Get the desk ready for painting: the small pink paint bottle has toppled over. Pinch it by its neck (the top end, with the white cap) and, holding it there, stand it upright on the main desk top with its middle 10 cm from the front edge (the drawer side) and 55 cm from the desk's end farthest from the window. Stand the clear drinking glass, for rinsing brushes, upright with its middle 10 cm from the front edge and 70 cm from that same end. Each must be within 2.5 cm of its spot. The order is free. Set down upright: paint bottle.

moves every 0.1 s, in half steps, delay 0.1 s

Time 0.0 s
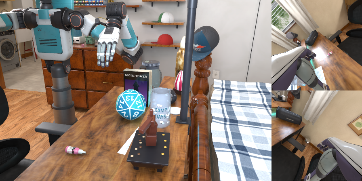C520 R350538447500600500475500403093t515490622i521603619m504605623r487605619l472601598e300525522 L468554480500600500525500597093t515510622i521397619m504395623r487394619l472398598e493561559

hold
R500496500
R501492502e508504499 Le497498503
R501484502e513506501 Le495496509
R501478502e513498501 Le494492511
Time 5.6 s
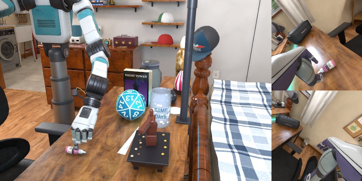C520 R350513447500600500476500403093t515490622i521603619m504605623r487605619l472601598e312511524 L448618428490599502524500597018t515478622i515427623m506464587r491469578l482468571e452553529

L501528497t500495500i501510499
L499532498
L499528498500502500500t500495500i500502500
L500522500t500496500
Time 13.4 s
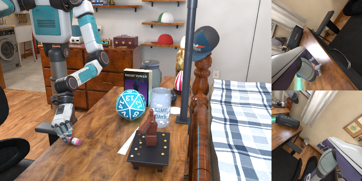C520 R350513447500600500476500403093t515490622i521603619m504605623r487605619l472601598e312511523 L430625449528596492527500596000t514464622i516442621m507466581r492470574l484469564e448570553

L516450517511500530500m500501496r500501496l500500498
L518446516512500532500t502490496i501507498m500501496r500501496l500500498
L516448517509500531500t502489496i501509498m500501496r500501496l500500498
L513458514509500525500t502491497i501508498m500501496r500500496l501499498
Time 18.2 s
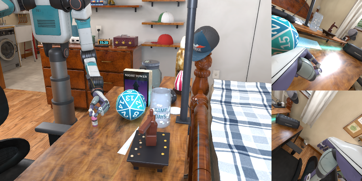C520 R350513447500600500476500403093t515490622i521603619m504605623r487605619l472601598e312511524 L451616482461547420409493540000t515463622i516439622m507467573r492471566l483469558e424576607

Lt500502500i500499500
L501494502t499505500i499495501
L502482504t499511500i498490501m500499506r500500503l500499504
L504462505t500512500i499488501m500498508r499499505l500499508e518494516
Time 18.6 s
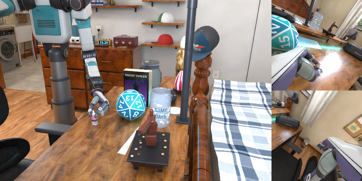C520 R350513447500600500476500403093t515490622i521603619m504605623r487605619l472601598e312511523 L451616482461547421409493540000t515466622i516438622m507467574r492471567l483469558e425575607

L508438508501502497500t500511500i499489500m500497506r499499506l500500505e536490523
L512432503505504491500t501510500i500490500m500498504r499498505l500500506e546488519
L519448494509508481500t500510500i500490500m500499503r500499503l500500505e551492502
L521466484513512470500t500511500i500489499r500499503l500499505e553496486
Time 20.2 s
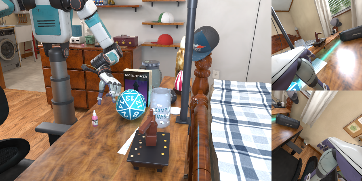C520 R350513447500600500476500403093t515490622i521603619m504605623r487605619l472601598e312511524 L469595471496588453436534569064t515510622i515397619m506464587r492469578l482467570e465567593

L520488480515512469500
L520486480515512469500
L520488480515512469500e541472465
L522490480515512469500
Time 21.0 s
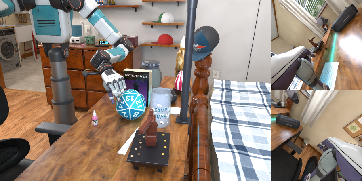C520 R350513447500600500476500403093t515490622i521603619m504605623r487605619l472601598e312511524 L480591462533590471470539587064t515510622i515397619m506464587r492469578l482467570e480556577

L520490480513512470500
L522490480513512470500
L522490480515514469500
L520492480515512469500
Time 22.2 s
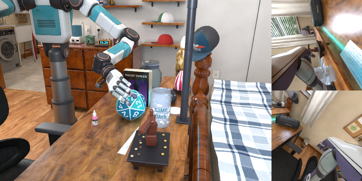C520 R350513447500600500476500403093t515490622i521603619m504605623r487605619l472601598e312511524 L496584449582554480517511598064t515510622i515397619m506464587r492469578l482467570e488543559

L515496489509508481500
L510496493507506486500
hold
L500498500499500498500
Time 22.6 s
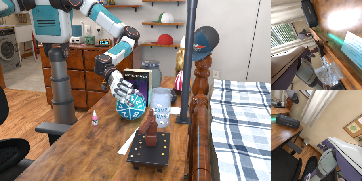C520 R350513447500600500476500403093t515490622i521603619m504605623r487605619l472601598e312511524 L499583447588543478524500597064t515510622i515397619m506464587r492469578l482467570e489540556

L500500500
hold
Li501500500
Li502500500m500496508r500499503
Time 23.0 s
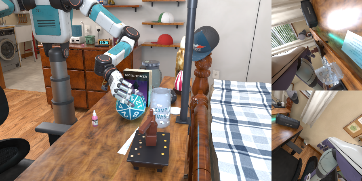C520 R350513447500600500476500403093t515490622i521603619m504605623r487605619l472601598e312511524 L499583446588542478524500597064t515510622i515397619m506464587r492469578l482467570e489541556

Li504499500m499482524r498492521l499498509
Li505499500m498453534r496472538l495481529
Lm499445526r496437536l491453533
Lm500457512r498437519l491439517
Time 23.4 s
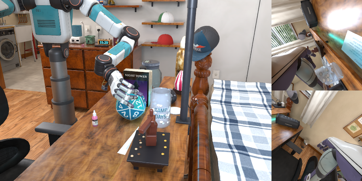C520 R350513447500600500476500403093t515490622i521603619m504605623r487605619l472601598e312511524 L499583446588542478524500597080t515510622i520396619m504433618r489451610l479458592e489541556

Lm500476501l495452500
Lm500487499r501482497l500480495
Ll501493497
L510502498t500498500i500503501m500504500r500501499l500499500
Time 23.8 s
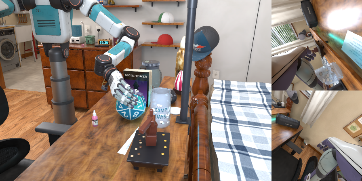C520 R350513447500600500476500403093t515490622i521603619m504605623r487605619l472601598e312511524 L499583446588542478524500597093t515510622i521396619m504397623r488396620l472403601e489541556

L536508493t500495500i500505502m500505500r500504500l499499500
L562512486m500505500l499502501
L571516482t500496500i500502501m500505500r500504500l500503502e504486489
L564516483t500496500i500503501m500505500r500504500
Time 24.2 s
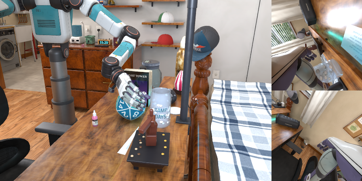C520 R350513447500600500476500403093t515490622i521603619m504605623r487605619l472601598e312511524 L509585444588542478524500597089t515505622i521401620m504402623r488399620l472403601e489540555

L549510487i500504501m500505500
L532506493t500496500i500504501m500505500r500503500l500503501
L520504496t500496500i500504501m500505500r500503500l500504502
L513502499t500496500m500505500r500503500l500502501
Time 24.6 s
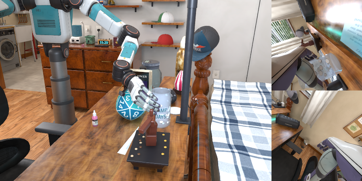C520 R350513447500600500476500403093t515490622i521603619m504605623r487605619l472601598e312511524 L519587441588542478524500597079t515501622i521405621m504408623r488404620l472407603e489539553

Lt500496500i500503501m499500500r500503500
Lt500496500i500504501m500499500r500503500l500497499
Lt500496500i500505501m500499500r500503500
Li500505501r500503500
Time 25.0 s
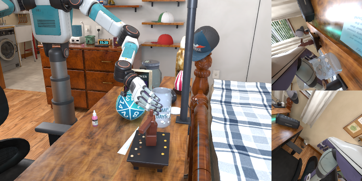C520 R350513447500600500476500403093t515490622i521603619m504605623r487605619l472601598e312511524 L520588441588542478524500597072t515496622i521409622m504409623r488408620l472406602e488539552

Lt500499500i500501500m500501500r500504500l501500500
Lt500492500i500503501m500503500r499505500
Lt500484499i500507501m500505500l500501500
Lt501481499i500509501m500505500r500501500
Ll500499500
Lt501481499i500510501m500506500r501502500l500496498
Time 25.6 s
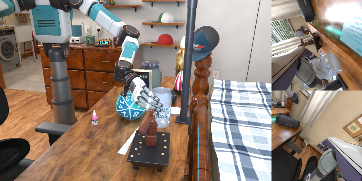C520 R350513447500600500476500403093t515490622i521603619m504605623r487605619l472601598e312511524 L520588441588542478524500597069t515494622i521411623m504411623r487411620l472406602e488539552

hold
Ll500499500
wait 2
L496494502
L494488501
L492478501
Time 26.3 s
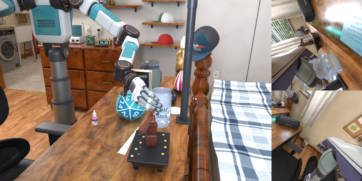C520 R350513447500600500476500403093t515490622i521603619m504605623r487605619l472601598e312511524 L519587441588542478524500597068t516495622i521412623m504411623r488411620l472403601e489538552

L492470501500500500500t499480498l500501500
L489468500
L489472500l500499500
L494482501l500496498
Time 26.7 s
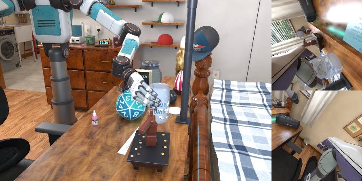C520 R350513447500600500476500403093t515490622i521603619m504605623r487605619l472601598e312511524 L518582441588542478524500597068t516495622i521412623m504411623r488411620l472404601e491536553

hold
Lt498481498l500499500
hold
L495498502
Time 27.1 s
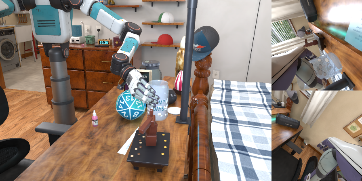C520 R350513447500600500476500403093t515490622i521603619m504605623r487605619l472601598e312511524 L517580441588542478524500597068t516495622i521412623m504411623r488411620l472401600e491535553

L469498503
L439500505
L415500504
L404500505
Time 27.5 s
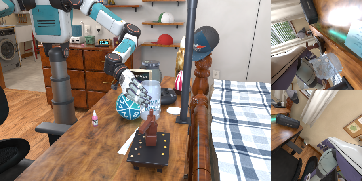C520 R350513447500600500476500403093t515490622i521603619m504605623r487605619l472601598e312511524 L508581442588542478524500597068t515495622i521412623m504411623r488411620l472402600e490537553

L400504506
L400508506
L402520506
L407534506e454542485
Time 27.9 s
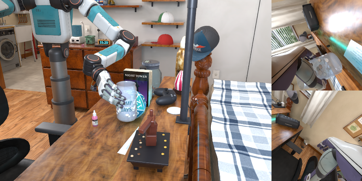C520 R350513447500600500476500403093t515490622i521603619m504605623r487605619l472601598e312511524 L486582443588542478524500597068t515495622i521412623m504411623r488411620l472402600e483545551

L410542504e450540485
L413546505
L411548506
L411546506
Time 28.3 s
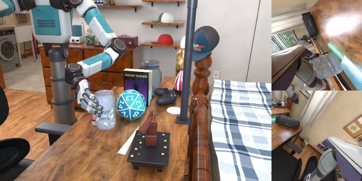C520 R350513447500600500476500403093t515490622i521603619m504605623r487605619l472601598e312511524 L466592444588542478524500597068t515495622i521412623m504411623r488411620l472402600e471555548

L413546505
L415546504
L426544506
L443544505
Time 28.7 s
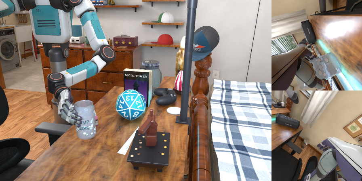C520 R350513447500600500476500403093t515490622i521603619m504605623r487605619l472601598e312511524 L446603445588542478524500597068t515495622i521412623m504411623r488411620l472402600e457563546

L464540503
L481536502
L492524501
L496512502
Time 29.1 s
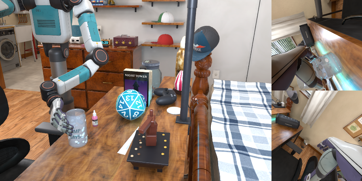C520 R350513447500600500476500403093t515490622i521603619m504605623r487605619l472601598e312511524 L440612445588542478524500597068t515495622i521412623m504411623r488411620l472402600e447566545

hold
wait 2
L501502502t500485499i499506500m501504499
Lt500495500i500502500m500501500r500501500
L500502500t501500500i501500500m500499500r500499500
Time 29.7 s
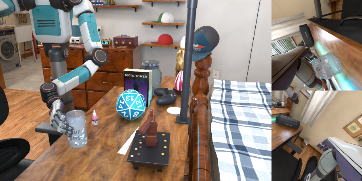C520 R350513447500600500476500403093t515490622i521603619m504605623r487605619l472601598e312511524 L439613445588542478524500597068t514495622i520412623m504411623r488411620l472402600e447566545

Lt500501500i501499500l500499500
Li500499500m500499500r500498500
Lt501501500i500499500m500499500r500498500l500498499
Lt501503500i500497499m500497500r500496500l500497499
L498498501t501506500i500493499m500493500r500493500
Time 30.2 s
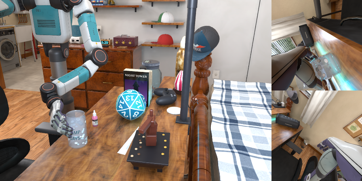C520 R350513447500600500476500403093t515490622i521603619m504605623r487605619l472601598e312511524 L439613445588542478524500597072t514497622i521410623m504410623r488409620l472400599e447566545

L493492503t500509500i500491498m500490500
L483484505t500510500i500490497m500489500r500491500
L467472510i500492498m500492500r500491500e497500497
L453462512
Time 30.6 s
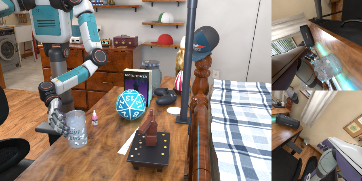C520 R350513447500600500476500403093t515490622i521603619m504605623r487605619l472601598e312511524 L436611446588542478524500597093t514508622i521399620m504398623r488399620l472399599e446567545

L441454515
L432448519
L434448518
L439454516
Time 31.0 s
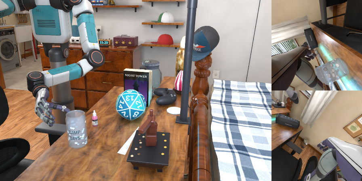C520 R350513447500600500476500403093t515490622i521603619m504605623r487605619l472601598e312511523 L423600449588542478524500597093t514510622i521396619m504395623r488394620l472399599e442567544

L451462513
L463470510
L478484505
hold
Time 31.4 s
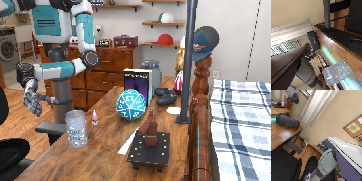C520 R350513447500600500476500403093t515490622i521603619m504605623r487605619l472601598e312511524 L413593452588542478524500597093t514510622i521396619m504395623r488394620l472399599e436568543

hold
hold
hold
hold
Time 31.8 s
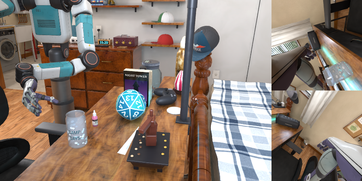C520 R350513447500600500476500403093t515490622i521603619m504605623r487605619l472601598e312511524 L413593452588542478524500597093t514510622i521396619m504395623r488394620l472399599e435568543

hold
hold
hold
hold
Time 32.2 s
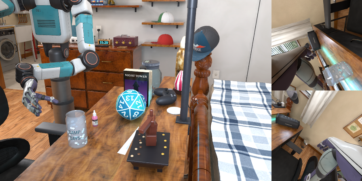C520 R350513447500600500476500403093t515490622i521603619m504605623r487605619l472601598e312511524 L413593452588542478524500597093t514510622i521396619m504395623r488394620l472399599e435568543

done
